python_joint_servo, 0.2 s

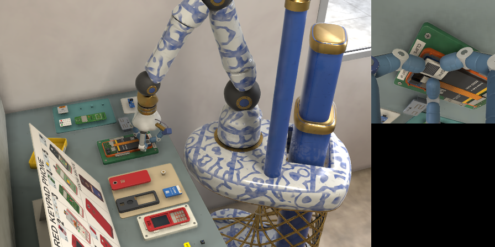R joints -14 11 6 140 -17 27 4, 355 76 20, 10 -9 -99, 85 52 4, 24, tips 0 -19 130, 18 7 131, -19 11 131. Torso joints 449. Base. Camera -25 1241 1000, 17 -79 -59, -98 -21 0
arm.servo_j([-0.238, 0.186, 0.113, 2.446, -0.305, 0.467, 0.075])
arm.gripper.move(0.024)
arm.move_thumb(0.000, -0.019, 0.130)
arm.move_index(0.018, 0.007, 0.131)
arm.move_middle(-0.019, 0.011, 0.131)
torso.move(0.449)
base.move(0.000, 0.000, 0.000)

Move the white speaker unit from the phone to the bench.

arm.servo_j([-0.238, 0.180, 0.115, 2.440, -0.301, 0.478, 0.072])
arm.gripper.move(0.006)
arm.move_thumb(0.000, -0.011, 0.126)
arm.move_index(0.003, 0.003, 0.121)
arm.move_middle(-0.003, 0.002, 0.119)
